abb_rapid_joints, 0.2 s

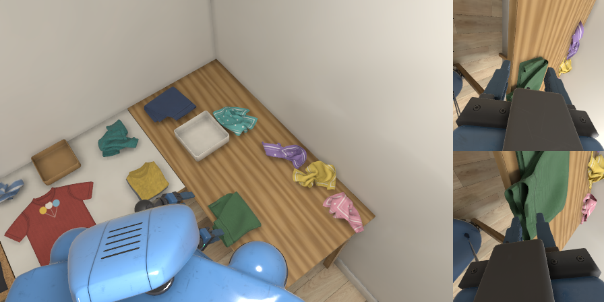R joints -58 -2 95 -47 -105 9, 370 -49 843, 48 -56 -68, 44 -51 74, 28. L joints 2 -8 107 40 -68 33, 498 96 883, 50 -58 -64, 41 -49 77, 60. Torso joints 713. Base. Camera -149 -208 2378, 52 9 -85, 10 -99 -5
T_ROB_R: MoveAbsJ [-57.8,-1.8,95.0,-46.7,-105.1,9.5], vmax, fine, tool0;
T_ROB_R: g_MoveTo 27.6;
T_ROB_L: MoveAbsJ [1.9,-7.6,106.8,40.2,-68.4,33.5], vmax, fine, tool0;
T_ROB_L: g_MoveTo 60.4;
Set_torso [712.9];
Set_base [0.0,0.0,0.0];

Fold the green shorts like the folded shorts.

T_ROB_R: MoveAbsJ [-55.8,-2.7,101.0,-40.7,-106.3,6.4], vmax, fine, tool0;
T_ROB_R: g_MoveTo 28.1;
Set_base [0.0,-0.1,0.0];
